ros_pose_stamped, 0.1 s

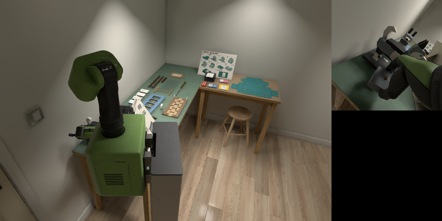R 377 -580 76, -2 -5 -100, -17 -98 5, 51, tips 15 14 124, 23 80 125, 6 80 125, -10 42 56. Base. Camera -91 468 1072, -3 -82 -57, -100 2 2
pose: {position: {x: 0.3769, y: -0.5795, z: 0.0756}, orientation: {x: 0.996, y: -0.088, z: -0.007, w: 0.024}}
gripper: {position: 0.0510}
thumb: {thumb_x: 0.0152, thumb_y: 0.0137, thumb_z: 0.1244}
index: {index_x: 0.0234, index_y: 0.0798, index_z: 0.1255}
middle: {middle_x: 0.0064, middle_y: 0.0797, middle_z: 0.1250}
ring: {ring_x: -0.0099, ring_y: 0.0424, ring_z: 0.0562}
base: {forward: 0.0000, left: 0.0000, turn_left: 0.000}

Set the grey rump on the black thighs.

pose: {position: {x: 0.3799, y: -0.5764, z: 0.1033}, orientation: {x: 0.995, y: -0.092, z: -0.011, w: 0.037}}
gripper: {position: 0.0362}
thumb: {thumb_x: 0.0161, thumb_y: 0.0312, thumb_z: 0.1213}
index: {index_x: 0.0228, index_y: 0.0702, index_z: 0.1244}
middle: {middle_x: 0.0061, middle_y: 0.0710, middle_z: 0.1230}
ring: {ring_x: -0.0099, ring_y: 0.0417, ring_z: 0.0566}
